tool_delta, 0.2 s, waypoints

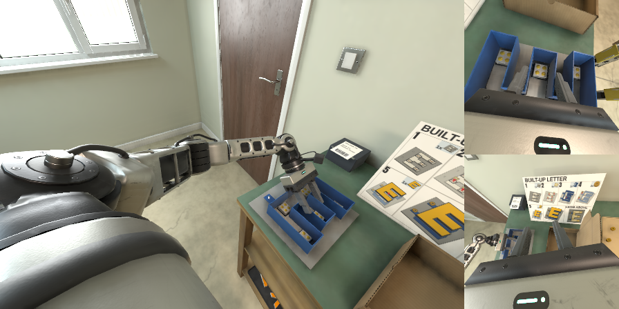R 396 88 109, 48 64 59, 78 0 -63, 44. L 253 464 315, 44 66 -61, -81 0 -59, 52. Base. Head 44 40. Camera 526, 0 64 77, 100 0 0

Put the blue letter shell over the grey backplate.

R500500500 L498500502500500500490
